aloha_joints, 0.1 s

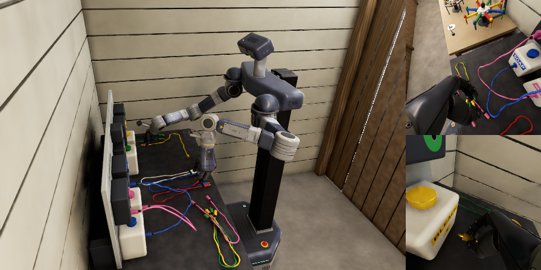R joints 17 54 -59 62 5 -102 126, 618 -235 64, 31 0 -95, -5 -100 -2, 8, tips 14 33 125, 25 56 126, 7 57 125, -10 42 56, -22 41 51. L joints 75 99 -79 105 83 -98 133, 444 364 256, 29 -36 -89, 12 -90 41, 24, tips 15 -27 124, 24 -66 125, 6 -66 125, -10 -40 66, -21 -39 59. Torso joints 603. Base. Camera 672 1299 1014, -22 -83 -51, -97 25 2
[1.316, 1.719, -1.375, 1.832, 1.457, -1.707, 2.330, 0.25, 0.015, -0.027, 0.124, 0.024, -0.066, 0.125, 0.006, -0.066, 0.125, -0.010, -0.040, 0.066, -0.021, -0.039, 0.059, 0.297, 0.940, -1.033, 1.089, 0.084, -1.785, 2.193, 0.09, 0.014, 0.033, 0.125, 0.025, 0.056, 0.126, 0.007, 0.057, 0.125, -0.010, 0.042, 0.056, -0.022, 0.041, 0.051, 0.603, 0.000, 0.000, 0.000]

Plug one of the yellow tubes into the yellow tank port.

[1.315, 1.719, -1.376, 1.831, 1.456, -1.706, 2.329, 0.25, 0.015, -0.028, 0.124, 0.024, -0.066, 0.125, 0.006, -0.066, 0.125, -0.010, -0.040, 0.066, -0.021, -0.039, 0.059, 0.275, 0.957, -1.023, 1.043, 0.089, -1.770, 2.191, 0.00, 0.018, 0.056, 0.116, 0.021, 0.043, 0.121, 0.006, 0.047, 0.121, -0.010, 0.042, 0.056, -0.021, 0.041, 0.051, 0.603, 0.000, 0.000, 0.000]
